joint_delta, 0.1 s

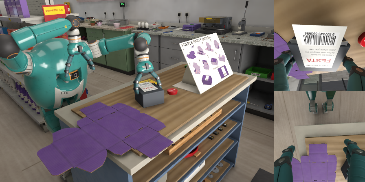R joints 143 54 -68 114 121 -98 6, 370 -36 190, 0 0 -100, 0 100 0, 126, tips 0 -75 146, 12 74 147, -12 74 147. L joints 119 73 -74 96 90 -75 -61, 632 196 80, 34 -13 -93, 39 92 1, 114, tips 0 64 147, 12 -67 145, -12 -67 146. Torso joints 316. Base. Camera 1320 -520 513, -67 62 -41, 69 72 -5

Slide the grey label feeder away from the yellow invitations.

R499500499498499500498500 L497471506423503504453485t500469502i500531503m500531503 B500500500
